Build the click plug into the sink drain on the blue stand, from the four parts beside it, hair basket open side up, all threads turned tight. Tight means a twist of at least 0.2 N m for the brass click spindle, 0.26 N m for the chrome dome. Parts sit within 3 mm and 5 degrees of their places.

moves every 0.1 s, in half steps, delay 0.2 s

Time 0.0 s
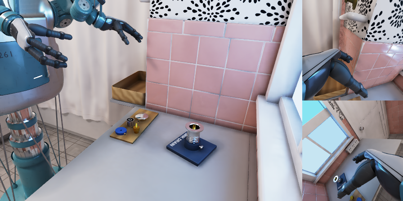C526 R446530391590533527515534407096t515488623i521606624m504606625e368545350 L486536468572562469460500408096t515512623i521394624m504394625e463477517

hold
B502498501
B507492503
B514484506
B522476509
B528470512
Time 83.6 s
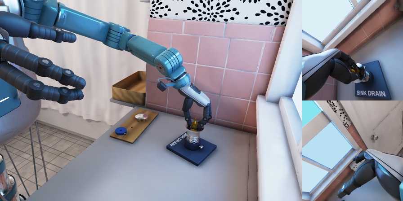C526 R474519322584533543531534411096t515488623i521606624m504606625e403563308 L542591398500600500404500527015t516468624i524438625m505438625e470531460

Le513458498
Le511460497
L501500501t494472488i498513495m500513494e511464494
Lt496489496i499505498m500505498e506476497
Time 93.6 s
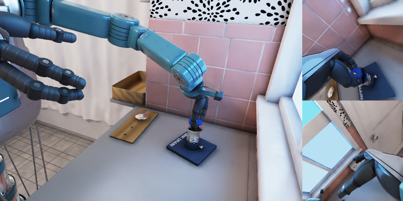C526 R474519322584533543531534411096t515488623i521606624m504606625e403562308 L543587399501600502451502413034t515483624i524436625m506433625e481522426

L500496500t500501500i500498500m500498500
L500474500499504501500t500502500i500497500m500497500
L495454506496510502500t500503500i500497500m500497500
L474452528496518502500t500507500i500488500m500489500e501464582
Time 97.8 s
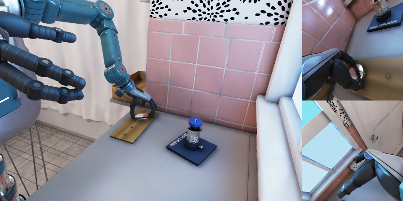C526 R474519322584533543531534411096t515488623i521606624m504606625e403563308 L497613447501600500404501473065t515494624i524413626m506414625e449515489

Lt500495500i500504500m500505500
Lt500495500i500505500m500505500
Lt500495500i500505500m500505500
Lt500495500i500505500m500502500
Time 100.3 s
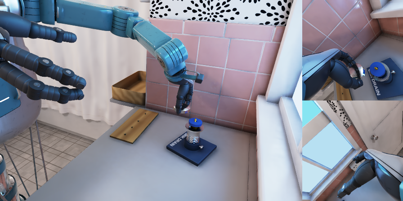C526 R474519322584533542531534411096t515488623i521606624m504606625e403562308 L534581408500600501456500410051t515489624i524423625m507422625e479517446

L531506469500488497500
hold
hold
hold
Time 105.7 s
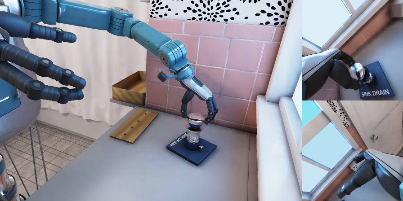C526 R474519322584533543531534411096t515488623i521606624m504606625e402562308 L542586399499600500405499532059t516491624i524417625m507417625e474519460

L501500499501398499500e524512421
L501500501500398500500
L501500501500398500500t501498500
L500500500501396501500
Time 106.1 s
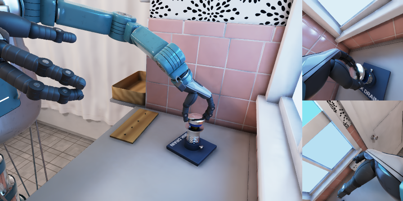C526 R474519322584533542531534411096t515488623i521606624m504606625e402562308 L542586399500600500407500462059t515491624i524417625m507417625e478522448

L499500499501402501500
L497500500501434501500
Lt501497500
L499500501t500499500
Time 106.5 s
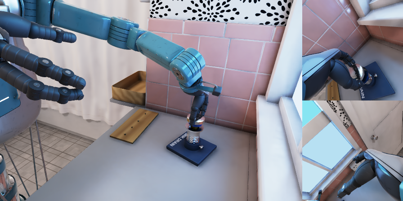C526 R474519322584533542531534411096t515488623i521606624m504606625e402562308 L543585399500600499457500410059t515491624i524417625m507417625e480525427

L500502500500500500500
L500502500
Li500505500m500505500
L500500500500502500500
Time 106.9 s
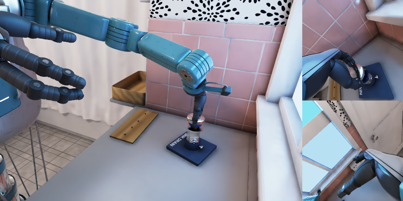C526 R474519322584533543531534411096t515488623i521606624m504606625e402562308 L542585399500600500468500405058t516490624i524417625m507417625e480525422

L500500500i501500500m499500500
L501500501500504500500t500494500i500499500m500499500
L501500501500522500500t500489499i500502500m500502499e504490531
L501500501500558500500t500485499i499505500m500505499
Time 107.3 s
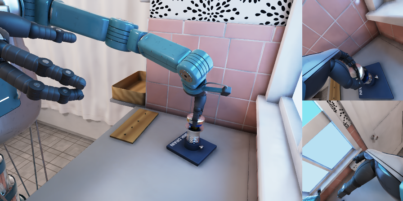C526 R474519322584533543531534411096t515488623i521606624m504606625e402562308 L542585399500600500467500406054t515490624i524421625m506420625e480525423

L500500503500588500500t500487499
L499500504500600500500t500485498i500506499m500507499
L500500506500602500500
L502500504500602500500t498485498e480482593
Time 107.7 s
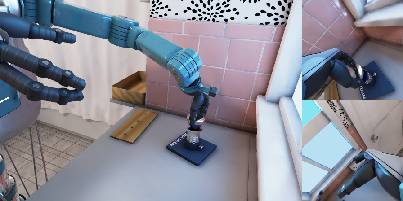C526 R474519321584533543531535412096t515488623i521606624m504606625e403563308 L543585398500600500435500424051t516487624i523422625m506421625e480524435

L502500504500604500500
L502500504500604500500t497486498i499503500m500505499
L502500504500598500500
L502502504500588500500e489480533
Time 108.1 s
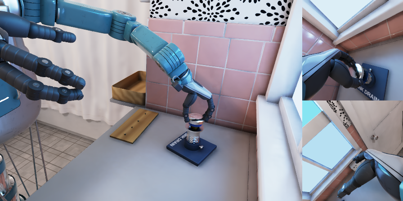C526 R474519322584533543531534412096t515488623i521606624m504606625e403562308 L542586398500600500401500488050t517487624i524423625m506422625e476521454

L503502506499580501500
L503500506499574501500t497487499
L504500504499570499500
L506500505499568499500t497488499
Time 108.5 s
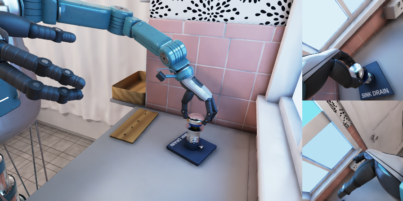C526 R474519322584533543531534411096t515488623i521606624m504606625e402562308 L542586398499600501414499551050t517486624i524422625m506421625e474518461

L507500504500572500500
L507500504500578500500t496488498m500505499e513536447
L506500503499572499500
L504500501499544499500
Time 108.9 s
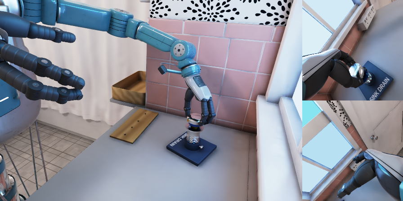C526 R474519322584533543531534411096t515488623i521606624m504606625e402562308 L542586398499600501449499586050t518486625i524422625m506421625e474520458

hold
hold
L500500500500500500500t494488498
hold
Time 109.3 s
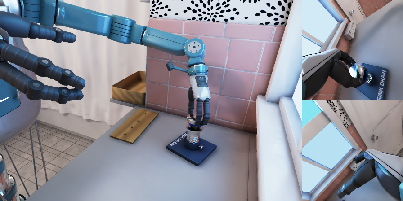C526 R474519322584533543531534411096t515488623i521606624m504606625e403562308 L542586398500600500481500598050t518486624i524422625m507421625e477524450

L503500500
hold
hold
L506500500500498500500t499494500i500502500m500503500
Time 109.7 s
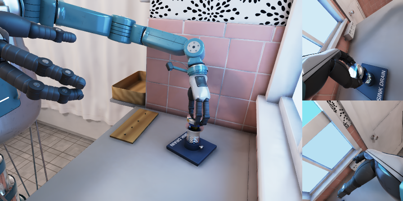C526 R474519322584533543531534411096t515488623i521606624m504606625e403562308 L541586398499600500481500598050t515486624i524422625m507420625e477524450

L508500500500490500500t500499500i500499500m500501500
L510500501501464499500t500501500m500499500
L507500501501438499500t499501500i500498500m500498500
L501500501499426499500t499501500i500498500m500497500
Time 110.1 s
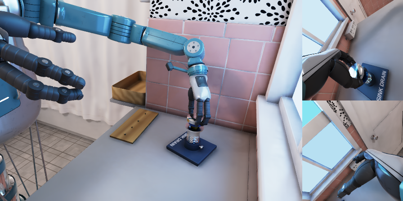C526 R474519322584533543531534411096t515488623i521606624m504606625e403563308 L542586398499600500475499597052t516488624i524421625m507420625e476524450

L499500499499426499500t500502500i500498500
L499500499499428499500
L499500499499428501500
L500500500499424501500
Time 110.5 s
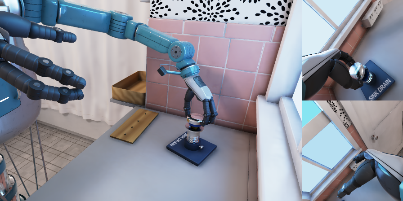C526 R474519322584533543531534411096t515488623i521606624m504606625e403563308 L542586398500600501431499572057t515490624i524418625m507417625e473521460

L503498500499420499500i500499500
L503498500500412497500
L501500501500404500500
L501500501500398500500t500499500
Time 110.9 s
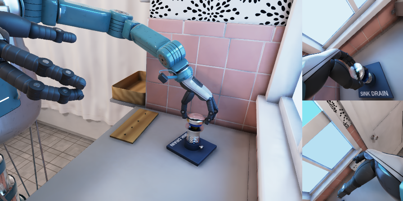C526 R474519322584533543531534411096t515488623i521606624m504606625e403563308 L542586398500600500403500525058t515490624i524418625m507417625e473521461

L501500501500396500500t500499500e524514421
L500500500501396499500
L500500500503398500500
L500500500501398501500
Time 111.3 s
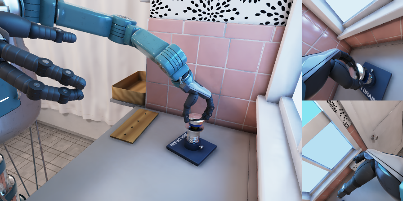C526 R474519322584533542531534411096t515488623i521606624m504606625e403563308 L543586399500600499411500453059t515491624i524417625m507417625e477524449

L500502500500402500500
L497502500500434500500t501498500
Lt501497500
L499500501t500499500
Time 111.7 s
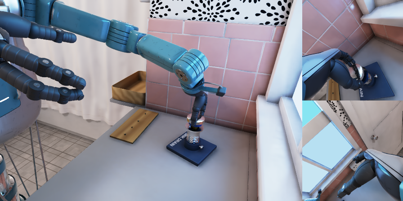C526 R474519322584533542531534411096t515488623i521606624m504606625e403562308 L543586399500600500463500407059t515491624i524417625m507417625e480527427

hold
hold
Li500505500m500505500
L501498499500502500500t500496500i499502500m500502500
Lt500491500i499504500m500503500
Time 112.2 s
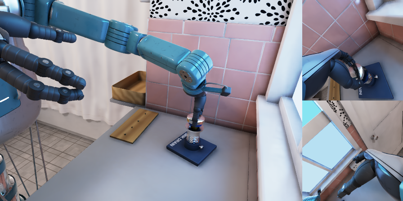C526 R474519322584533543531534411096t515488623i521606624m504606625e403562308 L542586399500600500467500406058t515490624i524417625m507417625e479527423

L500500500500510500500t500486499i499504499m500503499e503494511
L501500501500544500500t501487499m500504499e504494555
L503500503500580500500t500486499i500506500m500507499
L502500504500598500500t501486498i500506500
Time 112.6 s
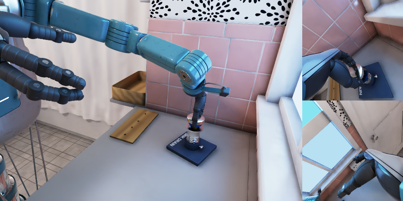C526 R474519321584533543531534411096t515488623i521606624m504606625e403562308 L542586398500600500461500408051t515486624i523421625m507420625e480526423

L501500501500602500500
L501500501500602500500t500485498e483482596
L501500501500604500500t500486498i500504499m500505499
L501500501499604501500m500504499
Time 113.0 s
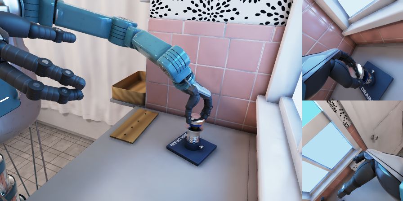C526 R474519322584533543531534412096t515488623i521606624m504606625e402563308 L542586398500600500411500454050t516487624i524422625m507421625e478526443

L501500501499602501500t499487498i500503499
L501500501499592499500t499487499i499503500e486480542
L501500501499582499500
L503500503500576500500i499504500
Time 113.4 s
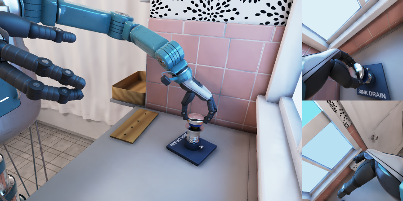C526 R474519322584533543531534412096t515488623i521606624m504606625e403563308 L542586398499600501403499525050t516487624i524422625m507421625e474522459

L504500501500574500500
L504500501499572499500
L504500501499572499500t497486498m500505499
L504500501500576500500
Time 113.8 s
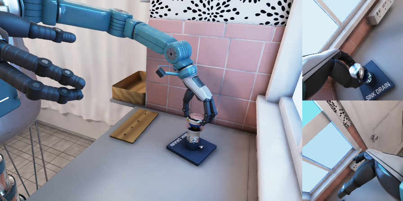C526 R474519322584533543531534411096t515488623i521606624m504606625e403563308 L542586398500600501431499572051t517487625i524422625m507421625e473520461

L506500500500578500500
L504500498497554500500
hold
hold
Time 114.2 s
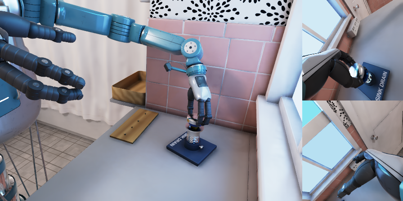C526 R474519322584533543531534411096t515488623i521606624m504606625e403563308 L542586398500600501476499597051t517487624i524421625m507421625e476524453

hold
Lt496487498
L501500499500500500500
hold
hold
